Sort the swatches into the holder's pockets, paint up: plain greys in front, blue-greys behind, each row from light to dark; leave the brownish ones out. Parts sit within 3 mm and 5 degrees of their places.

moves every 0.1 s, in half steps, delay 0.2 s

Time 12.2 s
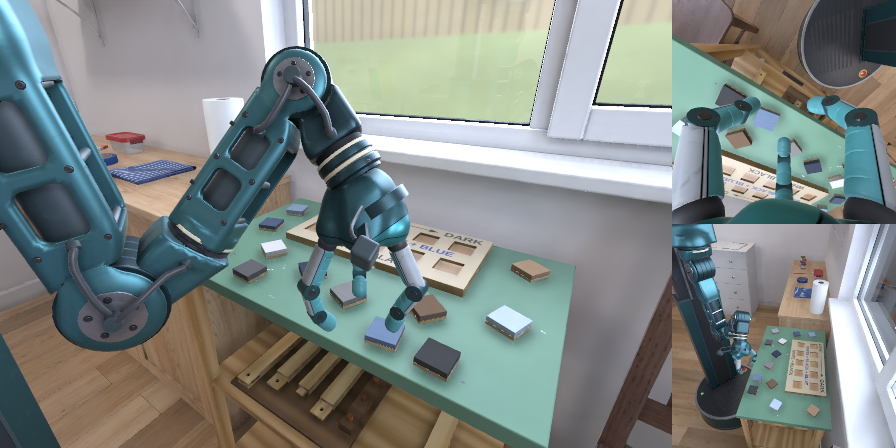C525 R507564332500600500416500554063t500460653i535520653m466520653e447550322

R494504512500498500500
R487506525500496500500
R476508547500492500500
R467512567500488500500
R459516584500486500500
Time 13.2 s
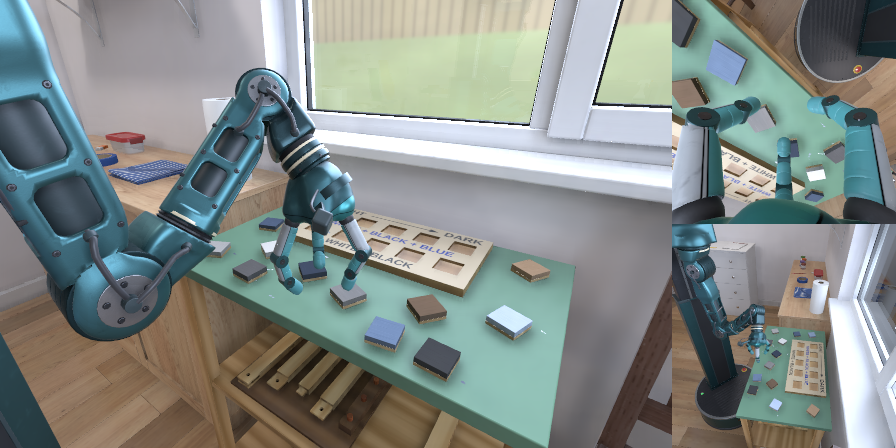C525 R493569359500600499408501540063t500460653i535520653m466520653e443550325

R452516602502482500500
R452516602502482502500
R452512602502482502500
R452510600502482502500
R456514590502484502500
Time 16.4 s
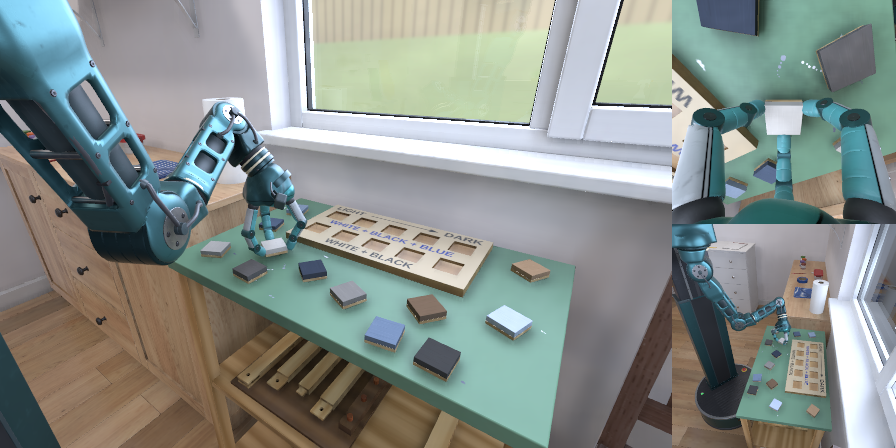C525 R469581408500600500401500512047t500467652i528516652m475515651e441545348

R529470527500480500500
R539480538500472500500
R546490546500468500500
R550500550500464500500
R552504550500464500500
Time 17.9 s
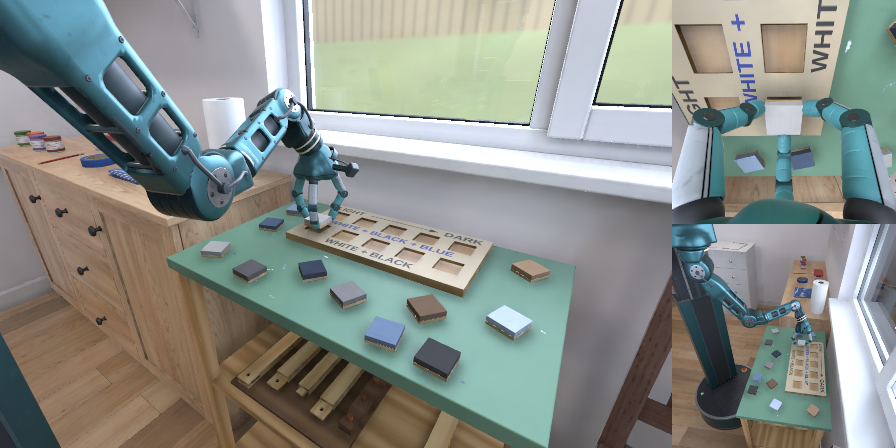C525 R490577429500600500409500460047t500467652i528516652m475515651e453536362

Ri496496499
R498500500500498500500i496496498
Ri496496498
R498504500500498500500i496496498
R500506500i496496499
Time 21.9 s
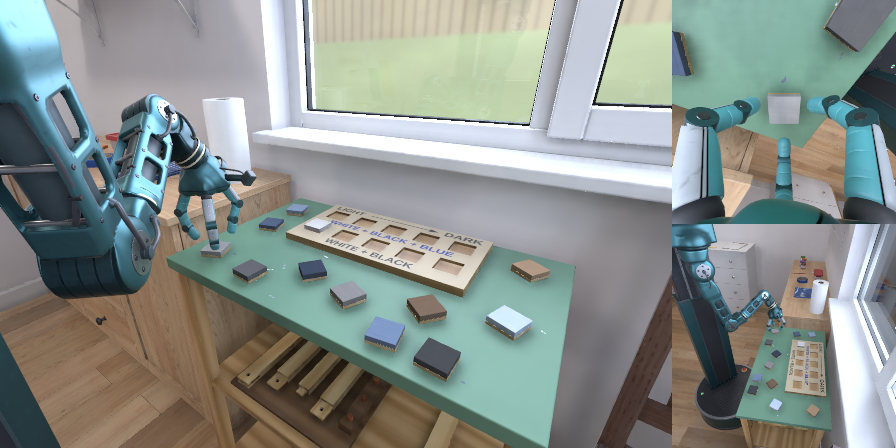C525 R438577409500600500436500424063t500460652i535520652m465520652e434549337

R500512500
R500520500
R500526500
R500524500
R500516500
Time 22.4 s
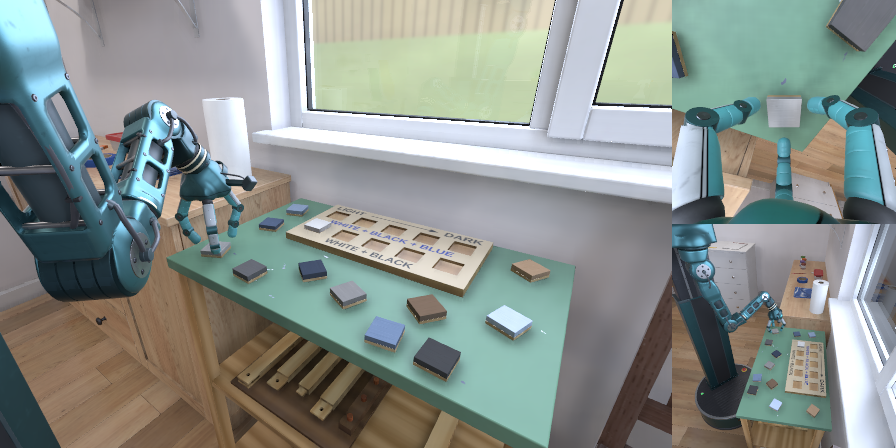C525 R438580409500600500435500424063t500460652i535520652m465520652e434549336

R500506500
R500502500
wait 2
Rt500505500i495497500m504498500
Rt500511500i491495500m509495500
Rt500512500i490494500m510494500
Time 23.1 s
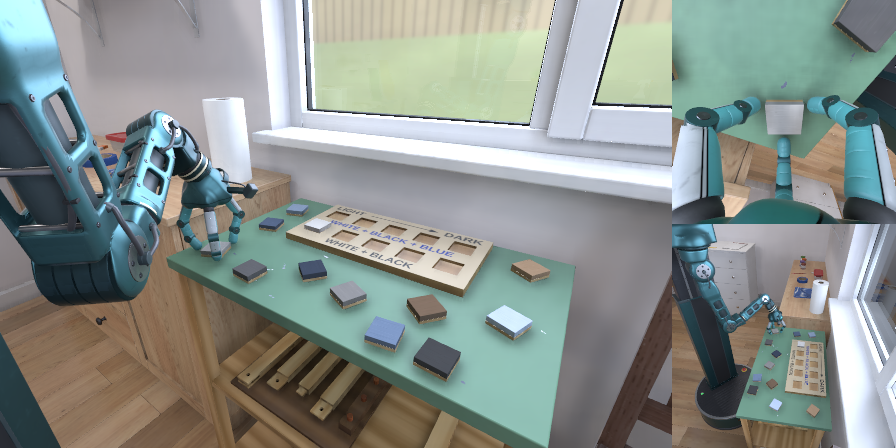C525 R438583409500600500435500424063t500460652i535520652m465520652e434549335

Rt500501500i497499500m502499500
Rt500502499i495497498m503498499
Rt500502498
R500494500t500507498i493496498m505497499
R500482500m504498499
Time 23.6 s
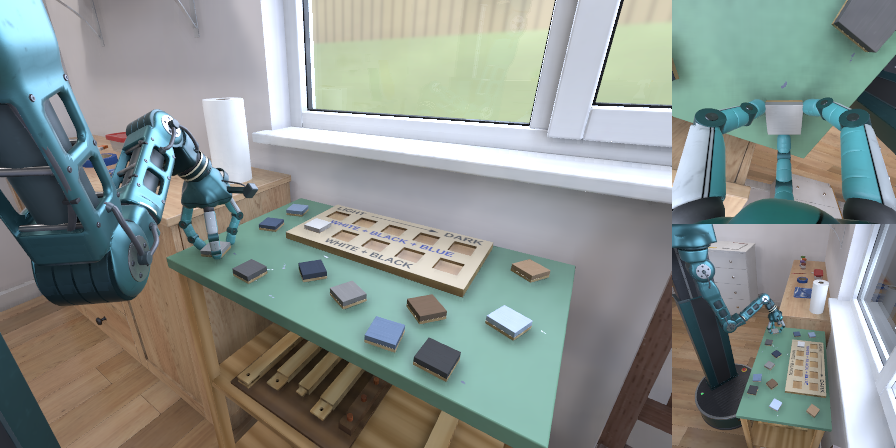C525 R438583409500600500435500424048t500466653i529517653m473516652e434549335

R506470500
R518460503500504500500
R538460504500508500500
R558468508500512500500
R578480511498514500500
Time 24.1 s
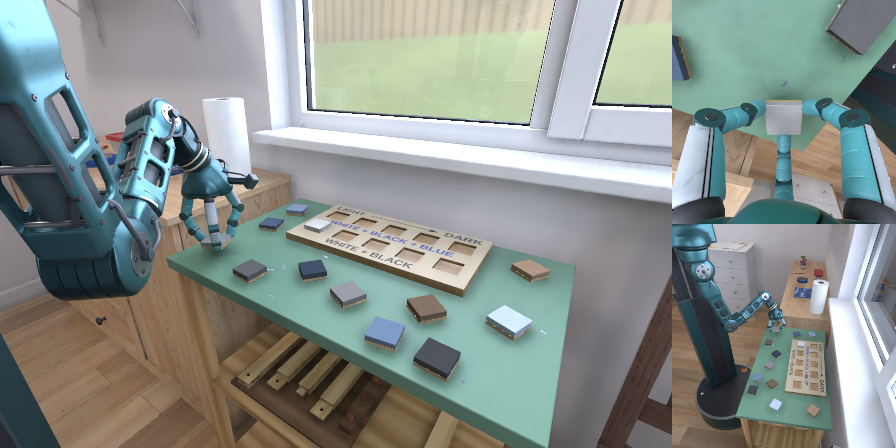C525 R440577409500600500435500424046t500467652i528516652m474515652e434549337

R594490512498518500500
R604496514500520498500
R606500514500520498500
R604500512500520498500
R604500512500520498500
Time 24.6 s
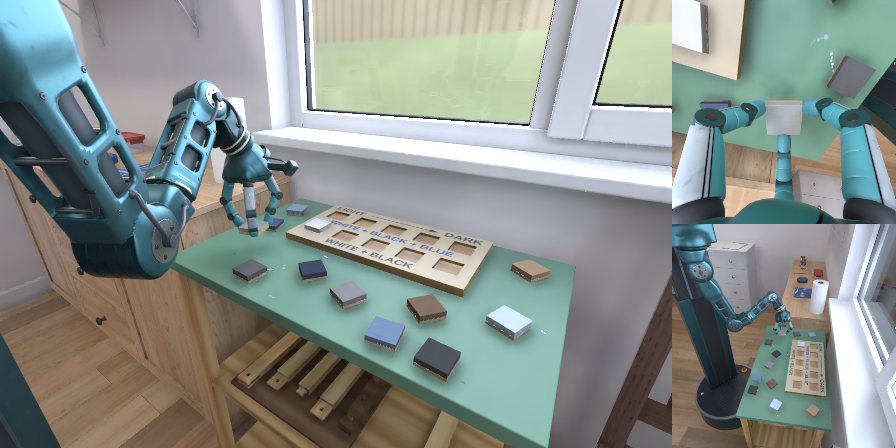C525 R461572412500600499424499435046t500467652i528516652m474515652e440547344

R604502514502520498500
R604504514502520500500
R598506514500518500500
R586510511500516498500
R568512509500512498500
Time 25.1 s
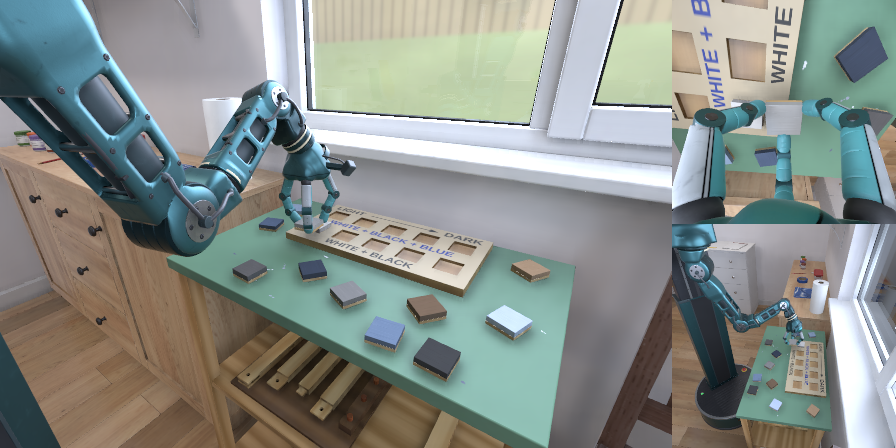C525 R489573416499600500414499450046t500467652i528516652m474515652e451542352

R546510506500508498500
R524508503502506498500
R510510500
R502510500
Ri494495498m503497499
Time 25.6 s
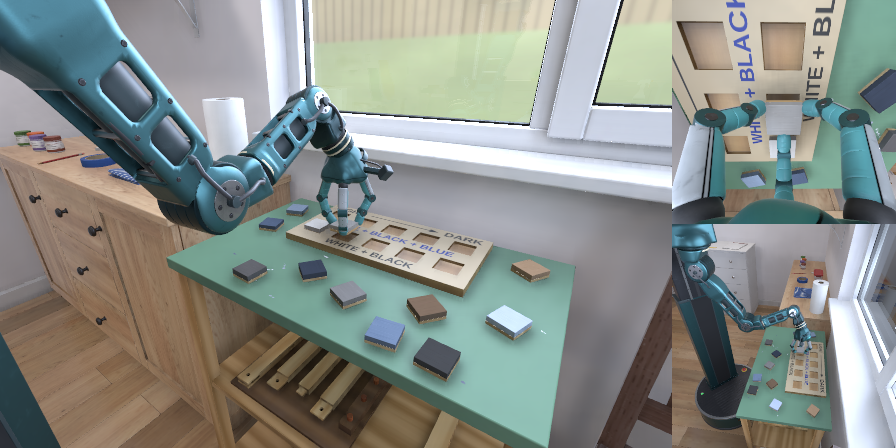C525 R505576418499600500409499459046t500467652i528516652m474515652e459538356

R498502500i494495498m502497499
Ri494495498m502497499
Rt500505499i494495498m502497499
R500500500i494495498m502497499
R500504500500498500500i494495498m502497499
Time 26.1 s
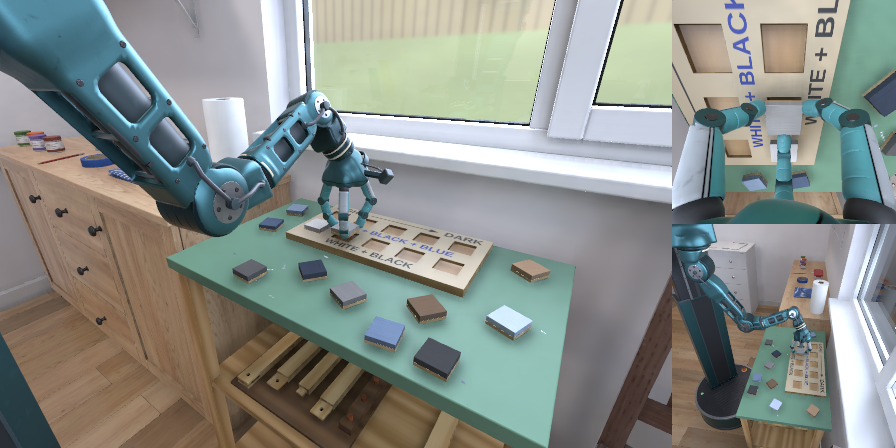C525 R506577418500600500409500459046t500467652i528516652m474515652e458538356

R498510500i494495498m502497499
R498516498i494495498m502497499
R500514498i494495498m502497499
Ri494495498m502497499
Ri494495498m502497499
Ri495495498m502497499
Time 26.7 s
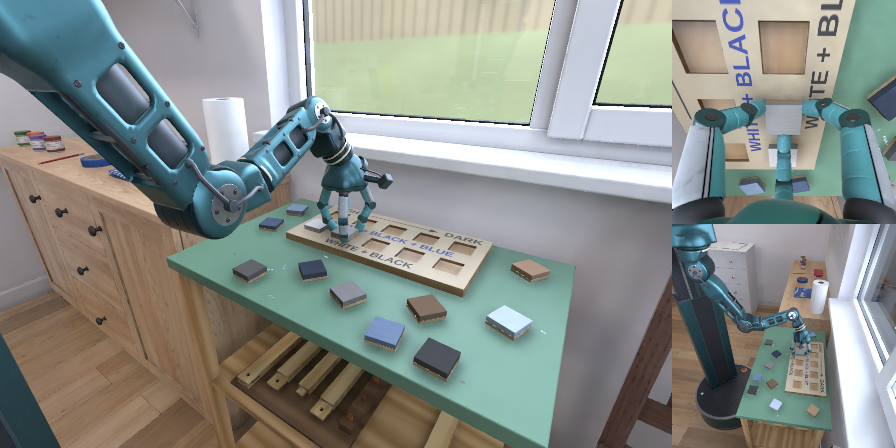C525 R505580418500600500409500458046t500467652i528516652m474515652e458539355

Ri495495498m502497499
Rt500503499i497497499m501499499
R500502500t500499500i500500501m501500500
Ri501501500m499500500
Rt500499500i502501500m498501500
R500498500t500498500i502501500m498501500
R500492500t500497500i503502500m497502500
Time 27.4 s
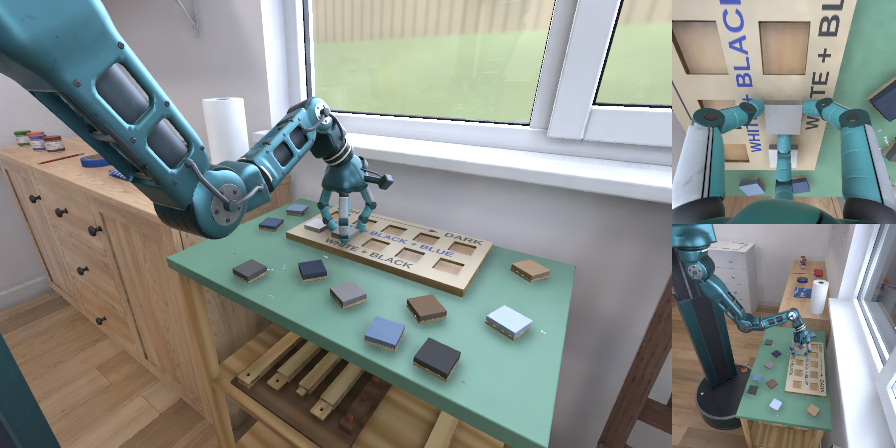C525 R505580418500600500409500458049t500465653i529517652m473515652e458539355

R500484500t500494500i506503500m493504500
R500474500t500496500
R500468494i503502500m495503501
R501472484500504500500
R499482468500510500500
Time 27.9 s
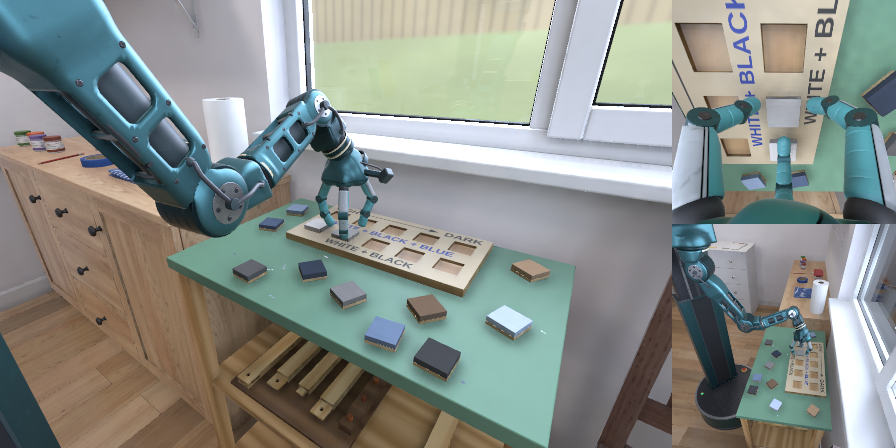C525 R505575418500600500409500458063t500460653i535520652m466519652e458538356

R498492448498514500500
R499498430498518500500
R499500416500522500500
R500500408500524500500
R500500406500524502500
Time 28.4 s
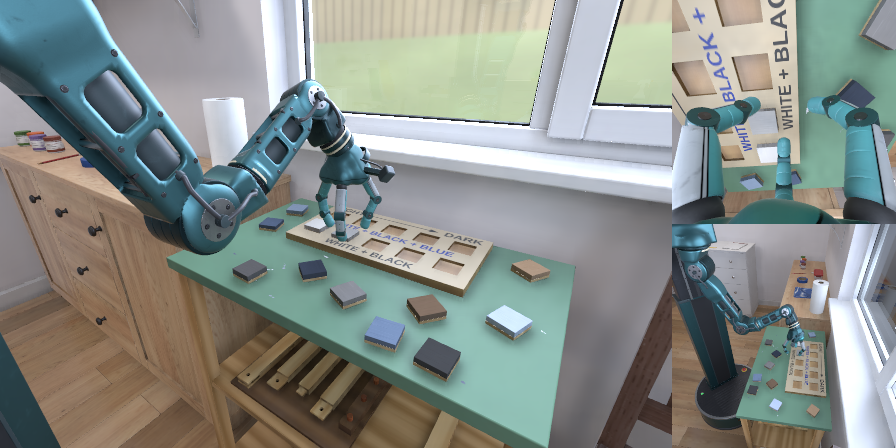C525 R505573405500600500405500469064t500460653i535520652m465520653e457542350

R498504406498524502500
R498508406498526500500
R499512414498524500500
R499516424498520500500
R498518440498516500500
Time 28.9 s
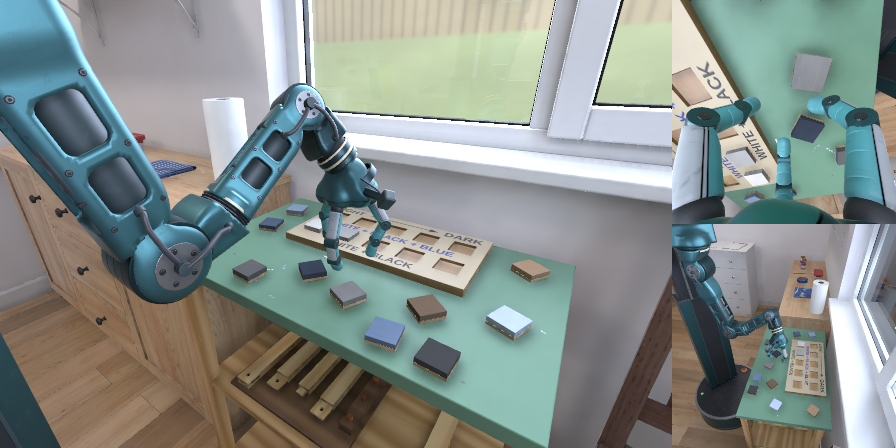C525 R505574380500600500400500492064t500460653i535520652m465520653e451548335

R500514458498512500500
R501510476
R500504492500502500500
hold
hold
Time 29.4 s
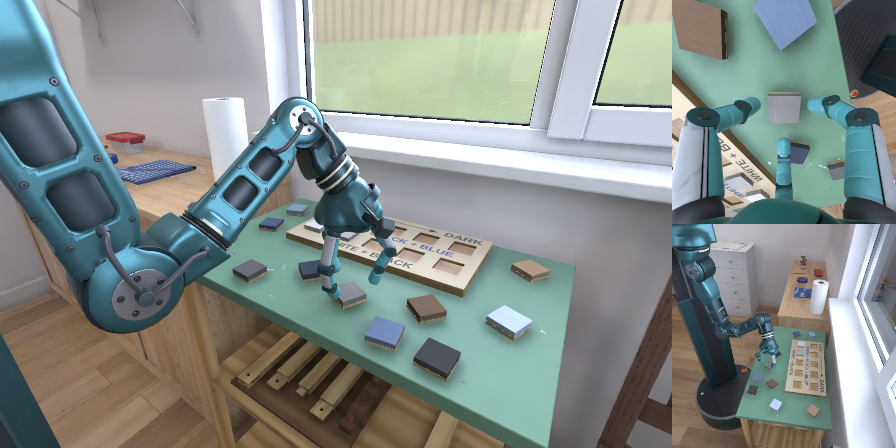C525 R505577368500600500400500503064t500460653i535520652m465520653e446550327

R500508500
R500518500
R500524500
R500524500
R500520500
R500512500
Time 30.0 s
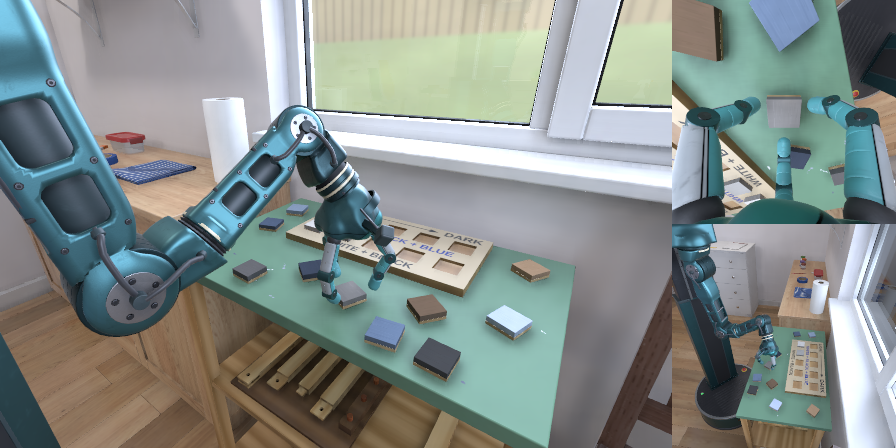C525 R505580368500600500400500503064t500460653i535520652m465520653e445550326

hold
hold
hold
Rt500506500i495497500m505497500
Rt500512500i490494500m510494500
Rt500512500i490494500m510494500
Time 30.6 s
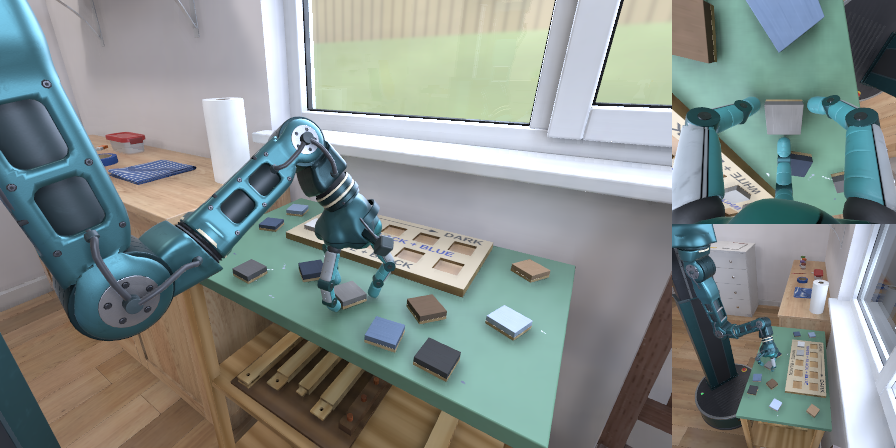C525 R505583368500600500400500503063t500460653i535520652m465520653e444550325

Rt500504499i496498499m505497499
Rt500503498i495497498m503498498
hold
R500494500
R500482500
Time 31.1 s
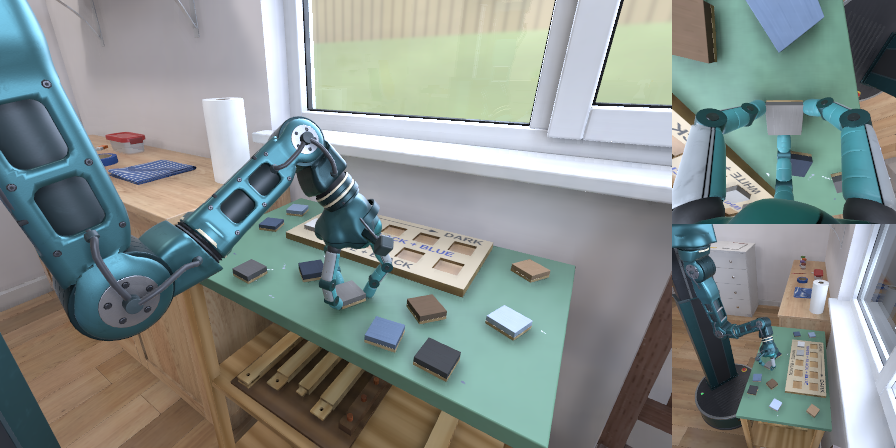C525 R505583368500600500400500503047t500468652i529517653m474515652e444550325

R502470506500498500500
R507460516500496500500
R515460533500490500500
R520468551500482500500
R527480569500476500500
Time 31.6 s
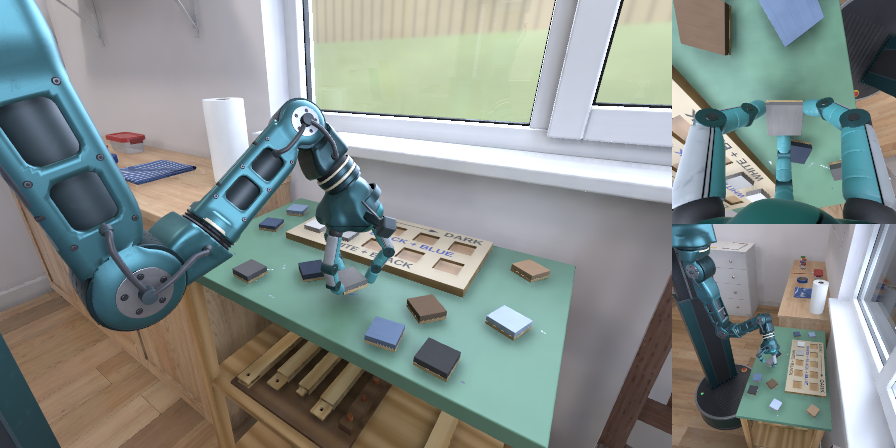C525 R506575371500600500400500500047t500468652i529517653m474515652e448549330

R535490583500472500500
R536500590500470500500
R536504592500470500500
R535508585502472500500i495496498m501500500
R531510575502474500500
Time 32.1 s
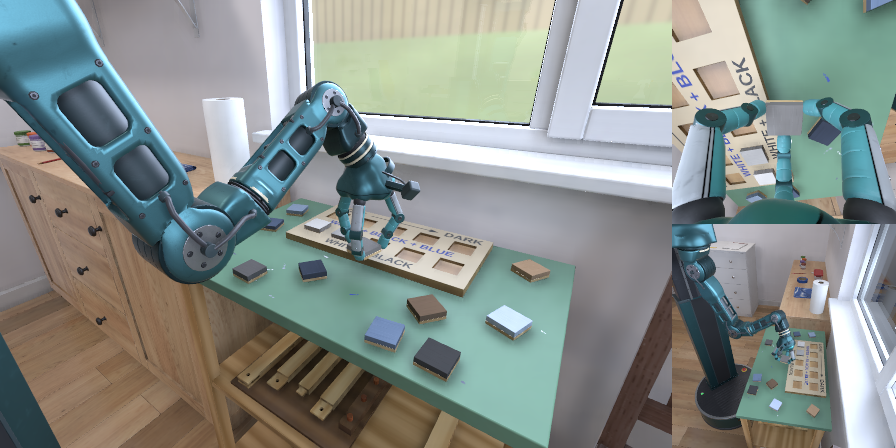C525 R514573391500600499403500477047t500468652i529517652m474515652e457545341

R524510559502480500500
R516508541502486498500
R509510522
R504514508
R502512502
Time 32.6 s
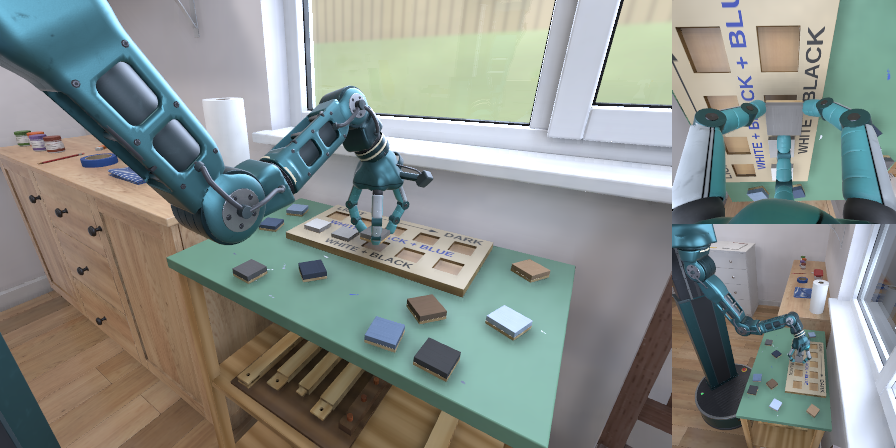C525 R520575407500600499409500459047t500468652i529517652m474515652e464539351

R500506498
Ri496496498
Ri496496498
Ri496496499
R500502500500498500500i496496499
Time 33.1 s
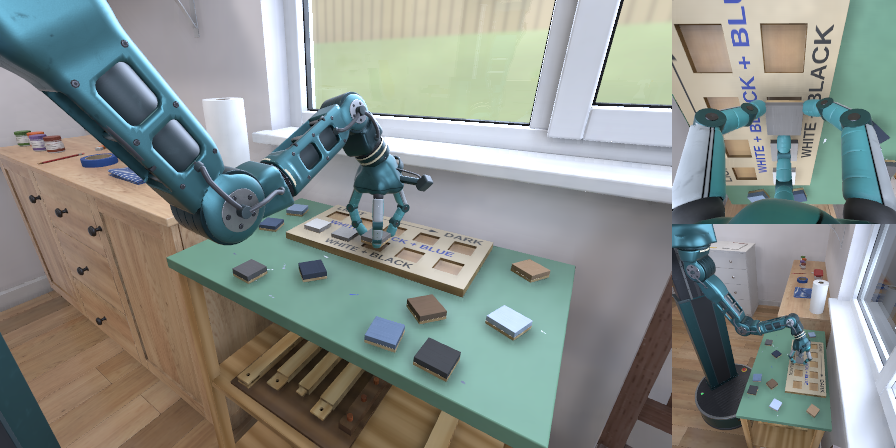C525 R521577407500600500409500459047t500468652i529517652m474515652e464539351

R500504500i495496499
R500510500i495496498
R500514500i495496498
R500514500i495496498
Rt500504499i496496499
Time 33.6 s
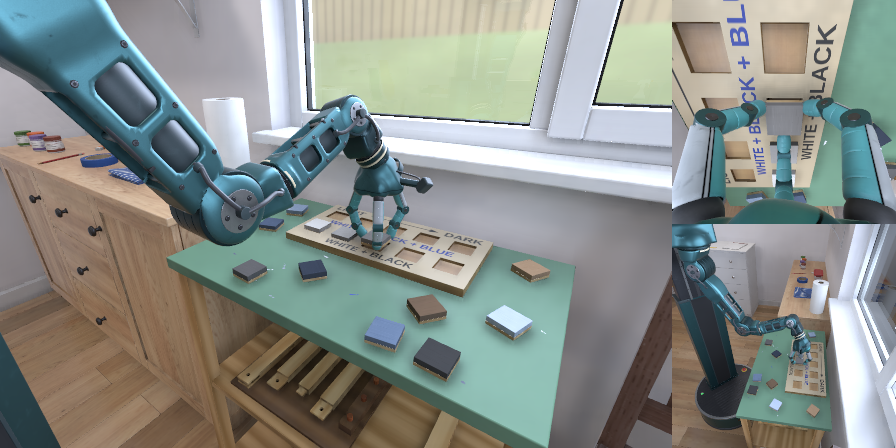C525 R521579407500600500409500459047t500468652i529517652m474515652e464539351

Ri496496499
Ri496496499
Ri496496499
Rt500502499i498498499m501500500
R500502500t500499500i499500500
Ri501500500m499501500
R500500500t500499500i502501500m498501500
R500498500t500498500i502501500m497502500
R500492500t500497500i503502500m497502500
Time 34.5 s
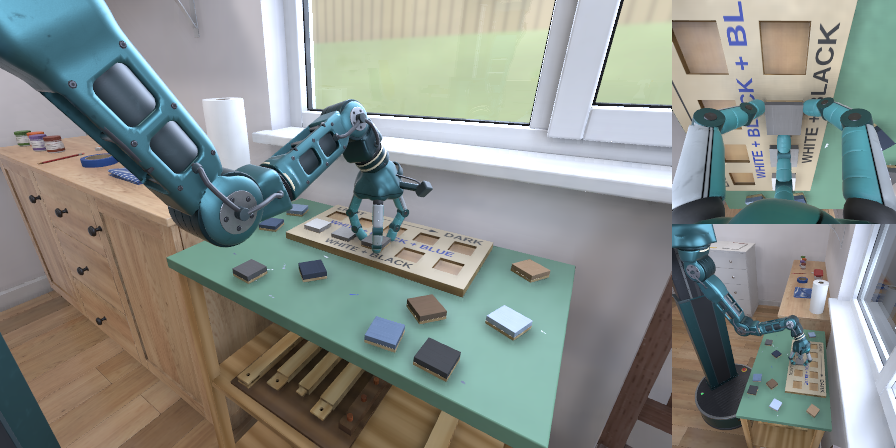C525 R521580407500600500409500459049t500466652i529517652m474515652e464539351

R500484500t500494500i505503500m494504500
R500472500i503502500
R494468498m495503500
R484472493
R468482489
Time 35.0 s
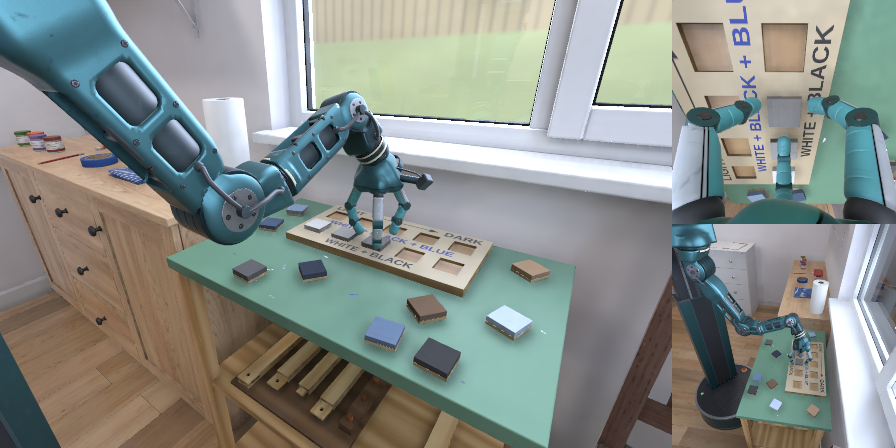C525 R521576407500600500409500459062t500460652i534520652m467519652e464539351

R449492482500502500500i501500500
R429498477
R415500473498504502500
R409500470498504502500
R407502468
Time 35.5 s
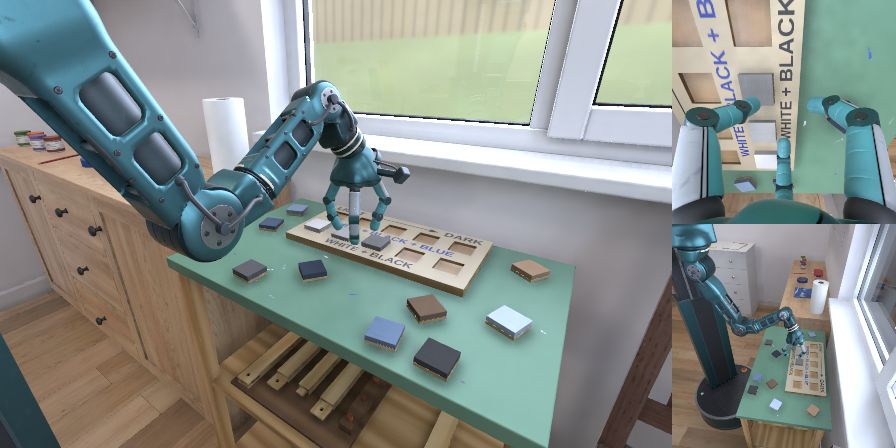C525 R505572402501600500408501460064t500460652i535520652m465520652e456544346

R407502468500502500500
R407500468500504502500
R407502470500504502500
R405508470498504502500
R411512470
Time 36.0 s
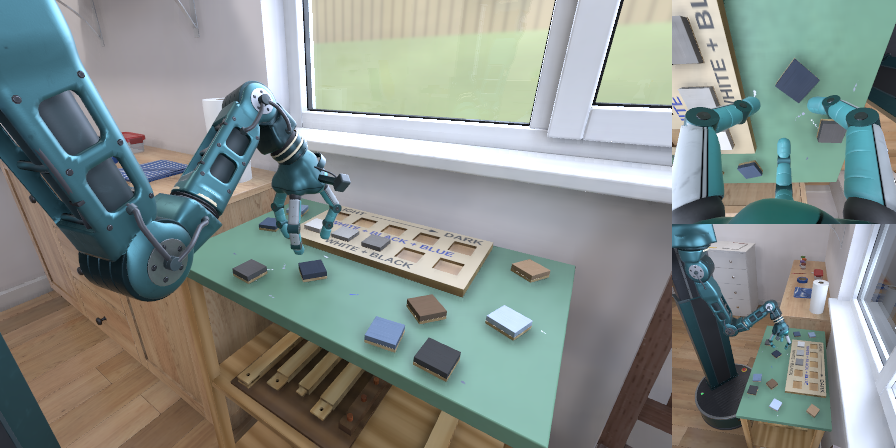C525 R483572394501600501407501463064t500460652i535520652m465520652e445548337

R423516475498502502500
R441518480500502502500
R461516486
R476512493
R490504498
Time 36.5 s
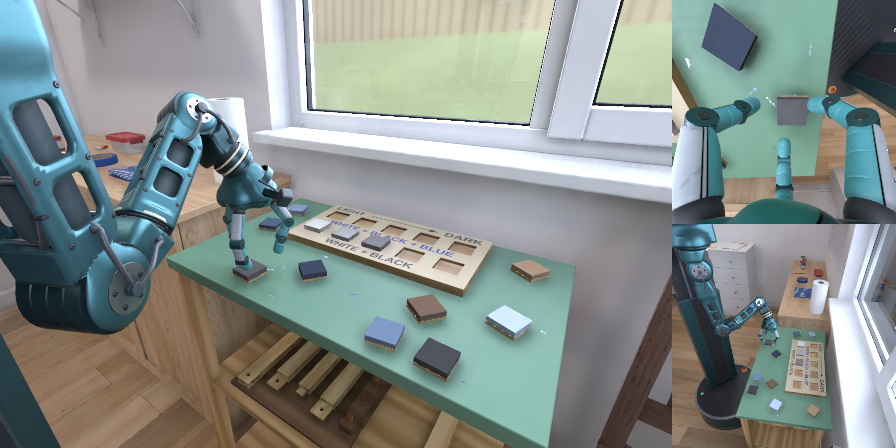C525 R463576388500600500406501465064t500460652i535520652m465520652e438551325

hold
hold
R500508500
R500516500
R500524498
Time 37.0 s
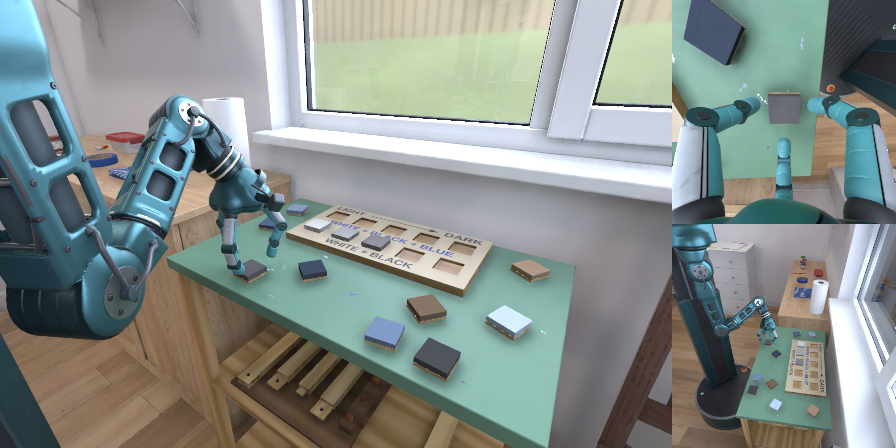C525 R461577387500600500406500465064t500460652i535520652m465520652e437551323

R500524500
R500518500
R502512500
hold
hold
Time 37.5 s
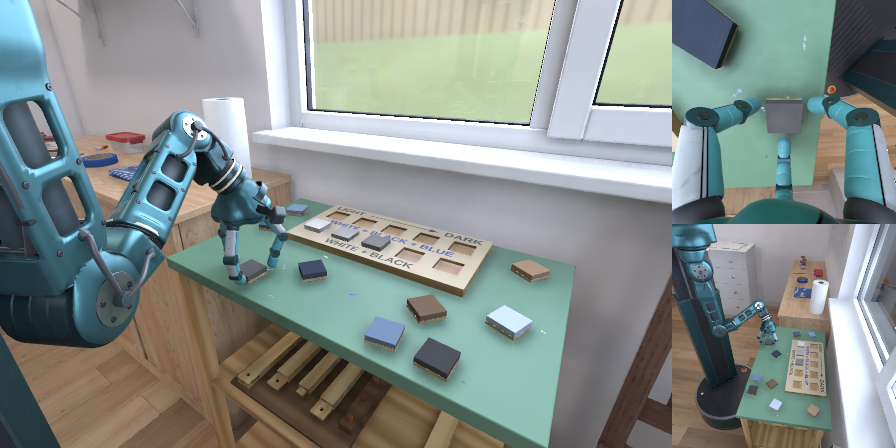C525 R461582387500600500406500465064t500460652i535520652m465520652e437551321

hold
Rt500505500i496498500m504498500
Rt500511500i491495500m509495500
Rt500512500i490494500m510494500
Rt500501500i499499500m501499500
Rt500503498i495497498m503498499
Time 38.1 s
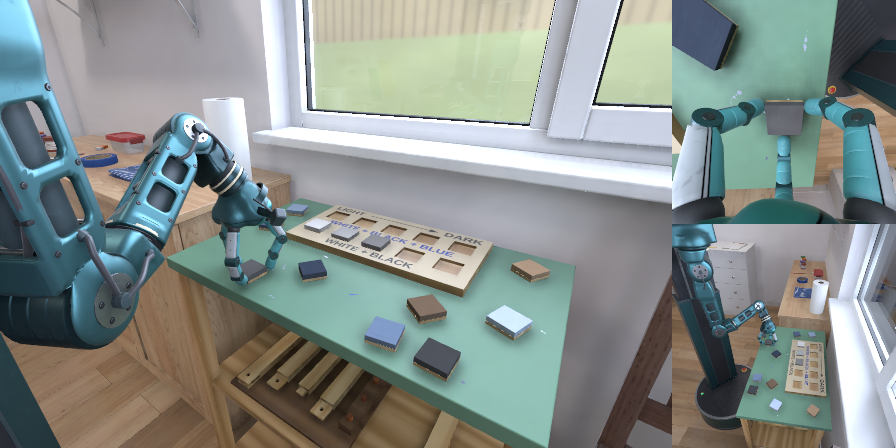C525 R461583387500600500406500465051t500467653i530517652m470517652e437551320

Rt500503498m502499499
R500494500t500506499i494496499m504497499
R500482500
R506470500
R516462503i494496498
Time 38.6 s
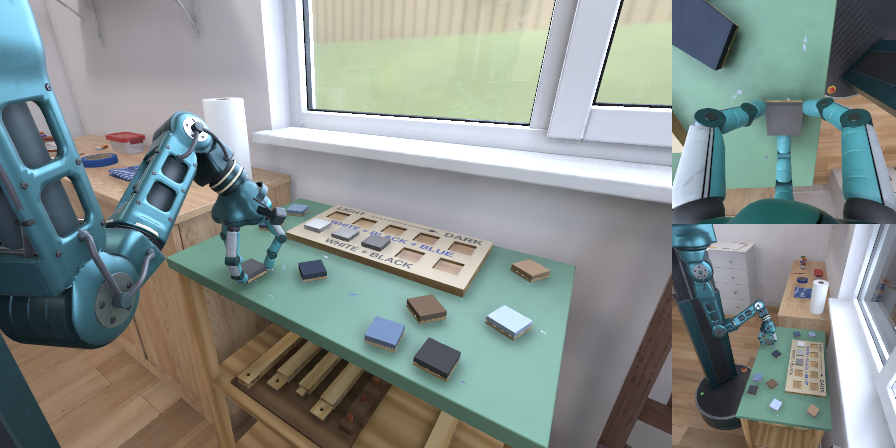C525 R461582387500600500406500465047t500468652i529517652m474515651e437551321

R536462505
R556468506498498500500
R576480509
R590492512500498500500
R598498512500498498500
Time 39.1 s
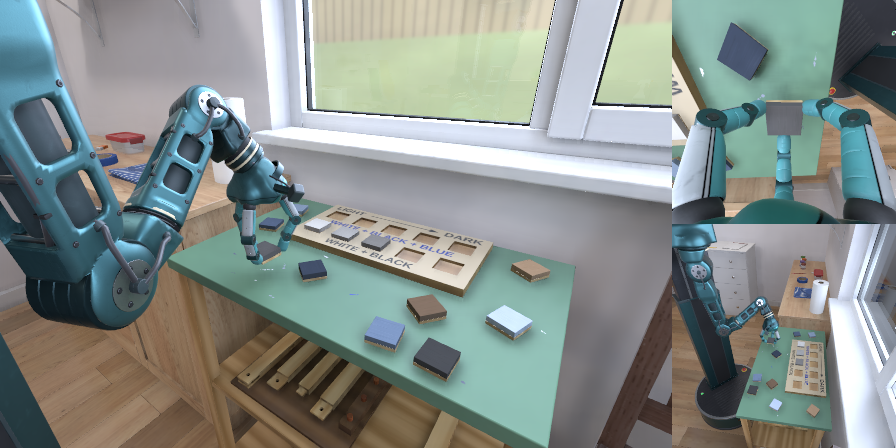C525 R470573388500600500407500464047t500468653i529517652m474515652e439550327

R600498512500498498500
R600500512500496498500
R600500512
R600500512
R600500512502498498500
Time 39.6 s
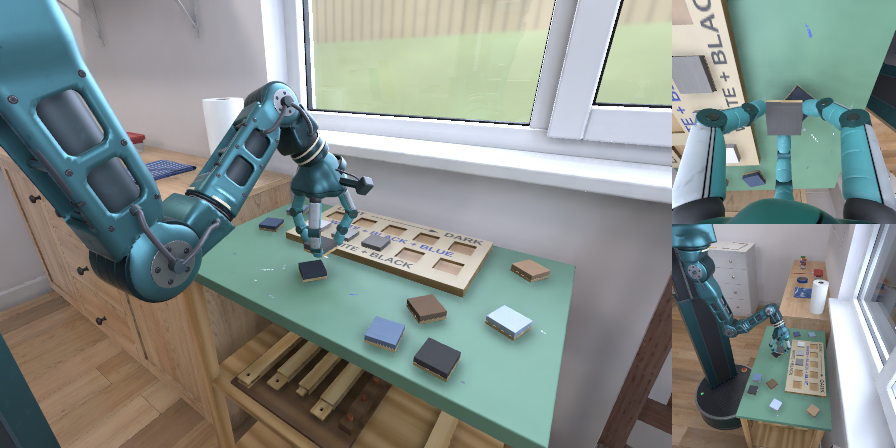C525 R496573391500600499408499462047t500468653i529517652m474515652e448548336

R600502512
R600504512500498498500
R594506512500498500500
R582510511
R564510509502498498500
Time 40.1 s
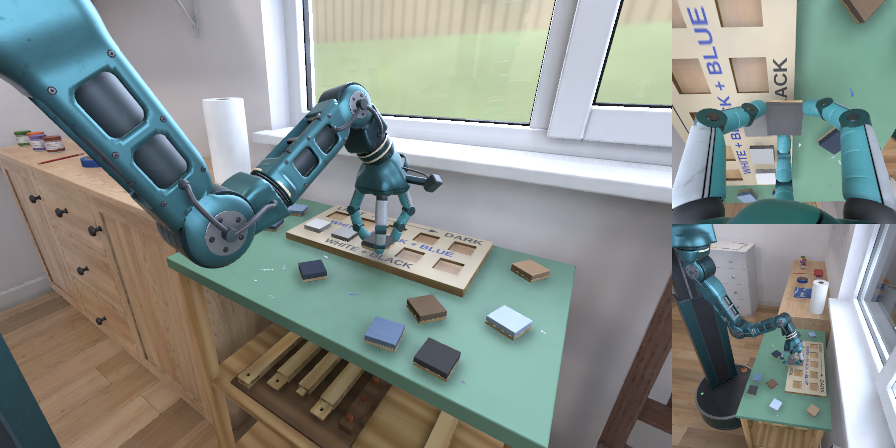C525 R523573394500600499408499460047t500468653i529517652m474515652e463542344

R542510506
R524510503
R508512502
R500510502
hold
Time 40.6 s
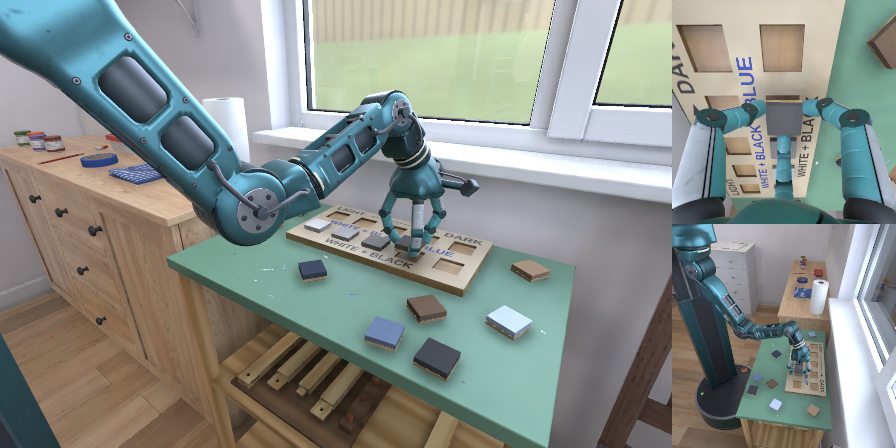C525 R536576396500600500409500459047t500468653i529517652m474515652e472537348

R500502500
hold
Ri495495498m502498499
R500502500i495495498
R500504502500498500500i495495498
R500510502i495495498m502498500
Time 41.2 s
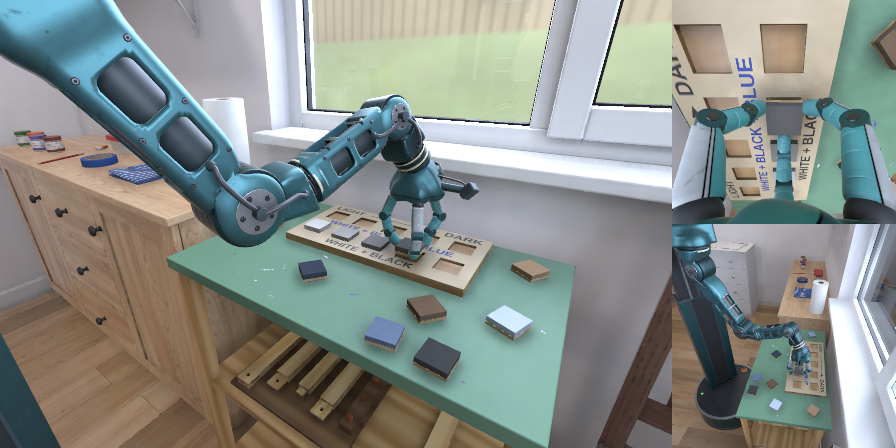C525 R536577396500600500409500459047t500468653i529517652m474515651e472537348

R500514500i495495498m502498500
R500512500i495495498
R500506500i495495498m502498499
Ri495495498m502498499
Ri495495498m502498499
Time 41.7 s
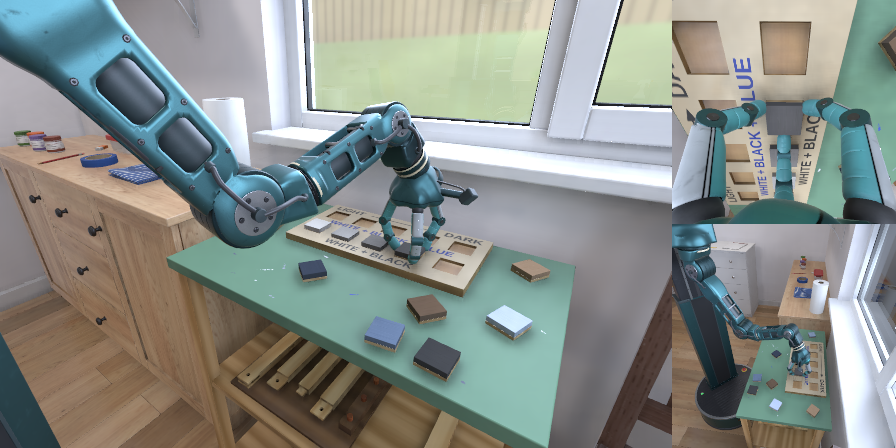C525 R536580396500600500409500459047t500468653i529517652m474515652e471537347

Ri495495498m502498499
R500502500t500502499i497498499m501499500
Rt500499500i500500501m500500501
Ri501500500m499501500
Rt500499500i502501500m498501500
R500498500t500498500i502501500
R500494500t500497500i503502500m497502500
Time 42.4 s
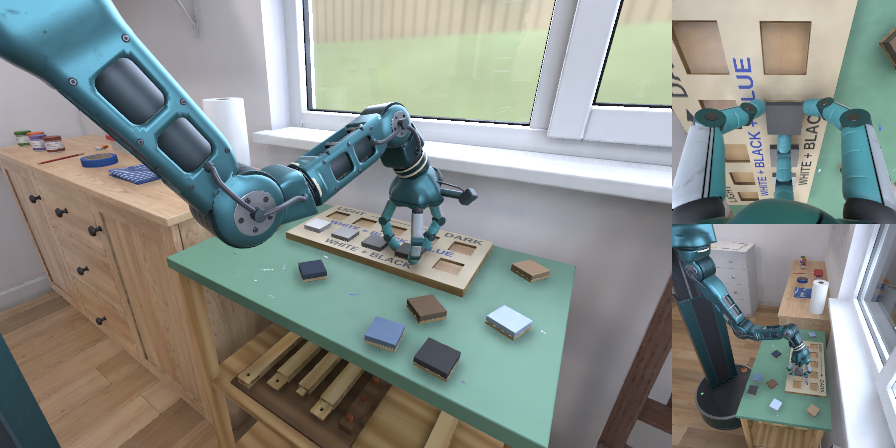C525 R536580396500600500409500459049t500466653i529517652m473516652e471537347

R500484500t500493500i506503500m494504500
R500472500i504502500
R500468494500502500500t500497500
R499472484500504500500m498501500
R497482466500510500500
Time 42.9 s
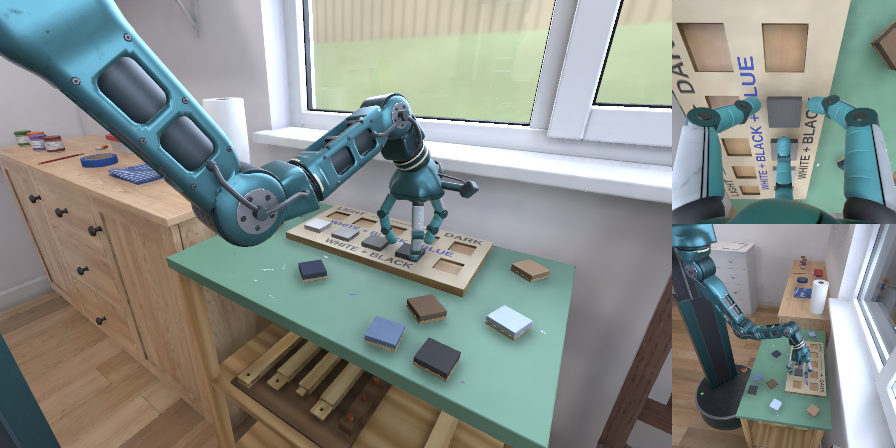C525 R536576396500600500409500459063t500460653i535520652m467519652e472537348

R496492444500516500500
R495498424500520500500
R494500412498524500500
R494500404498528502500
R492500402500528502500
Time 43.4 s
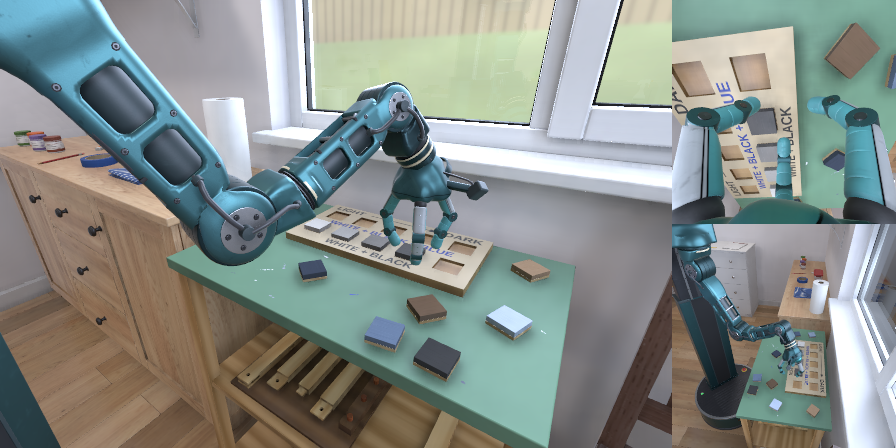C525 R535573383501600500404501471063t500460653i535520652m466520652e470540342

R492500402500528500500
R492502402498528500500
R494504402498528500500
R494506402498528500500
R494512408498526502500
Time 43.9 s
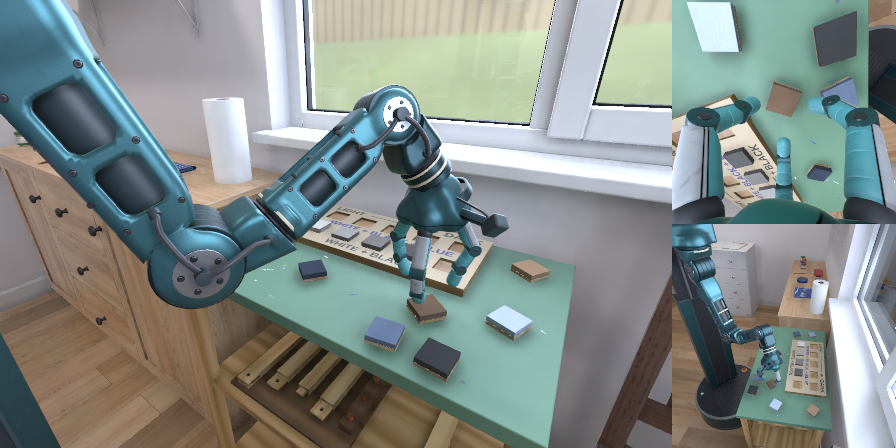C525 R533573356500600500400500497063t500460653i535520652m466520652e463545331

R493516420498522502500
R494516438500518500500
R498514456500512500500
R499510476498506500500
hold
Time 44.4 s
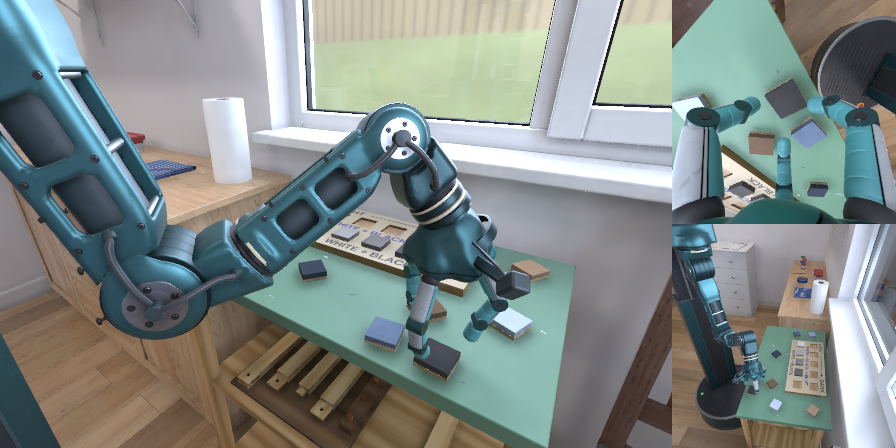C525 R532576335500600501402500518063t500460653i535520652m466520652e458548323

R500502498
R500500500
hold
R500504500
R502512500500496500500
R502520500500494500500
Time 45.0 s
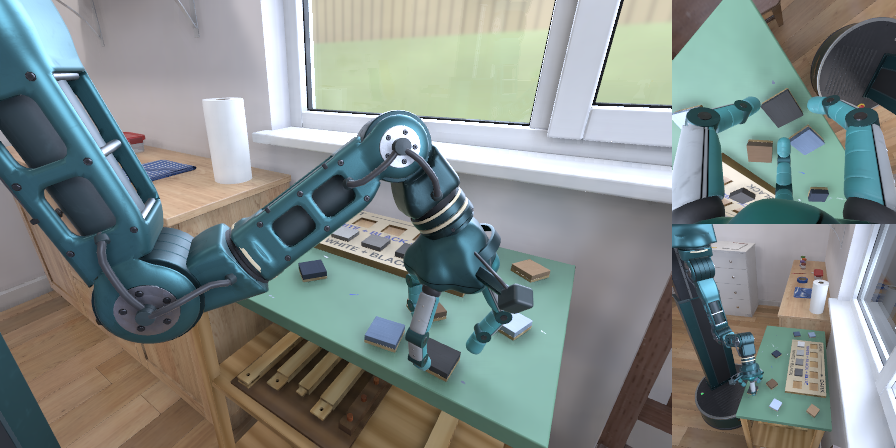C525 R531577333500600500402500519063t500460653i535520652m466520652e457548322

R502526498
R500524498
R500516500
R500508500
hold
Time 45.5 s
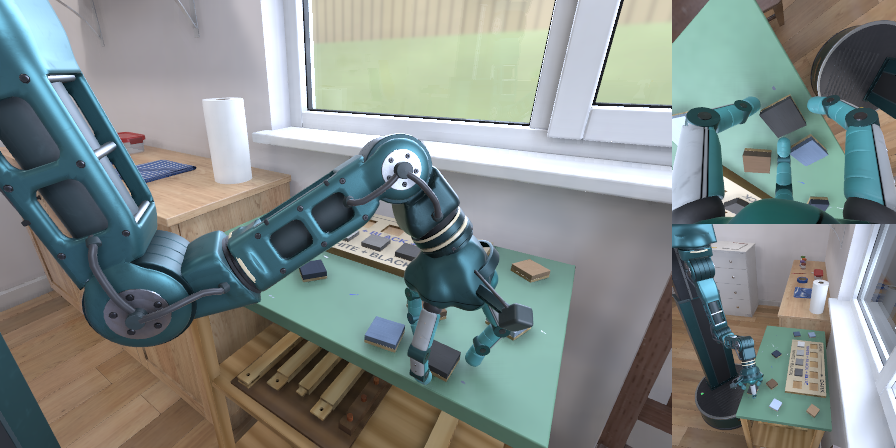C525 R532583333500600500401500516063t500460653i535520652m466520652e455549321

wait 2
Rt500506500i495497500m504497500
Rt500512500i490494500m509495500
Rt500512500i490494500m510494500
Rt500504499i496498499m504498499
Rt500503498i497498498m505497498
